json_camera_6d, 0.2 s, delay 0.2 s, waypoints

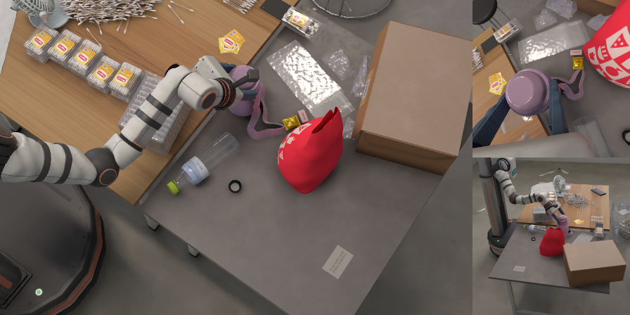R 33 -155 1694, 55 -7 83, 57 76 -31, 75. Camera 1602, 0 -38 -93
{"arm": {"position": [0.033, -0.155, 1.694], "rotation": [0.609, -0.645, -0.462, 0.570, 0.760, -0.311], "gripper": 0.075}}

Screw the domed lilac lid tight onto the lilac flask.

{"arm": {"position": [0.028, -0.159, 1.706], "rotation": [0.644, -0.611, -0.459, 0.514, 0.791, -0.332], "gripper": 0.066}}
